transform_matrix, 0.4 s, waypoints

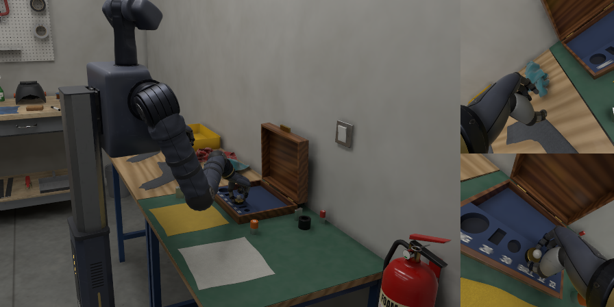R 494 33 872, 2 2 -100, 100 -6 1, 19, tips 17 23 124, 14 69 125, 6 45 62, -10 43 56, -22 42 51. L 410 401 1007, 0 0 -100, -100 0 0, 26, tips 15 -19 124, 15 -75 125, 6 -44 74, -10 -40 66, -21 -39 60. Camera -332 -1385 1607, 46 83 -31, 88 -48 1
right matrix: 0.061 0.998 0.016 0.494 0.998 -0.062 0.024 0.033 0.025 0.015 -1.000 0.872; gripper: 0.019; thumb: 0.017 0.023 0.124; index: 0.014 0.069 0.125; middle: 0.006 0.045 0.062; ring: -0.010 0.043 0.056; little: -0.022 0.042 0.051
left matrix: -0.003 -1.000 -0.001 0.410 -1.000 0.003 -0.004 0.401 0.004 0.001 -1.000 1.007; gripper: 0.026; thumb: 0.015 -0.019 0.124; index: 0.015 -0.075 0.125; middle: 0.006 -0.044 0.074; ring: -0.010 -0.040 0.066; little: -0.021 -0.039 0.060

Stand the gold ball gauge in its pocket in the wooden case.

right matrix: 0.064 0.998 0.014 0.494 0.998 -0.064 0.023 0.032 0.023 0.012 -1.000 0.869; gripper: 0.023; thumb: 0.017 0.019 0.124; index: 0.015 0.072 0.125; middle: 0.006 0.044 0.063; ring: -0.011 0.044 0.055; little: -0.021 0.041 0.051
left matrix: -0.003 -1.000 -0.001 0.410 -1.000 0.003 -0.004 0.400 0.004 0.001 -1.000 1.007; gripper: 0.025; thumb: 0.015 -0.020 0.124; index: 0.015 -0.076 0.125
